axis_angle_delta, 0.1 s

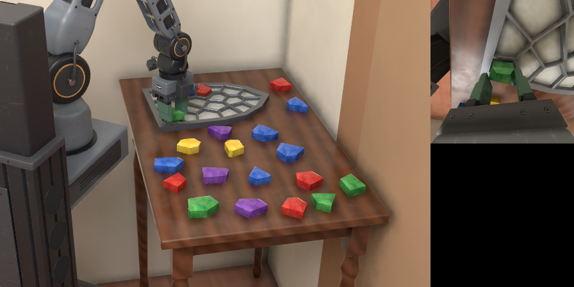R 346 -144 825, 0 0 -100, 93 -37 0, 45. Base. Camera -1126 -833 1680, 81 31 -50, 38 -93 3

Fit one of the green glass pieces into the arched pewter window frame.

position: 0.0 0.0 -0.5; gripper: 3.7
base: 0.0 0.0 0.0
